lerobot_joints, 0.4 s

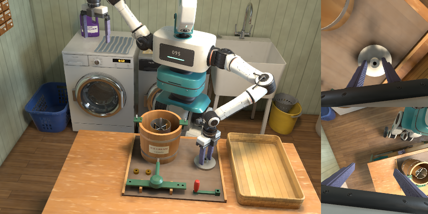R joints -1 138 25 86 -40 109 -164, 343 -375 530, 0 0 -100, 0 100 0, 128. L joints 94 58 -124 106 -97 60 -63, 414 312 35, 0 0 -100, -93 37 0, 48. Torso joints 397. Base. Camera 1623 601 1139, -76 -35 -55, -44 90 4
{"right_j1.pos": -0.8, "right_j2.pos": 138.4, "right_j3.pos": 24.8, "right_j4.pos": 85.8, "right_j5.pos": -39.9, "right_j6.pos": 108.7, "right_j7.pos": -163.8, "right_grip.pos": 100, "left_j1.pos": 94.4, "left_j2.pos": 57.9, "left_j3.pos": -124.0, "left_j4.pos": 105.9, "left_j5.pos": -96.5, "left_j6.pos": 60.3, "left_j7.pos": -62.9, "left_grip.pos": 38, "t1.pos": 397.3, "forward.pos": 0.0, "left.pos": 0.0, "turn_left.pos": 0.0}

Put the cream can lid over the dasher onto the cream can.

{"right_j1.pos": -0.9, "right_j2.pos": 138.4, "right_j3.pos": 24.9, "right_j4.pos": 85.8, "right_j5.pos": -39.9, "right_j6.pos": 108.7, "right_j7.pos": -163.8, "right_grip.pos": 100, "left_j1.pos": 94.4, "left_j2.pos": 57.9, "left_j3.pos": -124.0, "left_j4.pos": 105.9, "left_j5.pos": -96.5, "left_j6.pos": 60.4, "left_j7.pos": -62.4, "left_grip.pos": 0, "t1.pos": 397.2, "forward.pos": -0.2, "left.pos": 0.0, "turn_left.pos": 0.0}
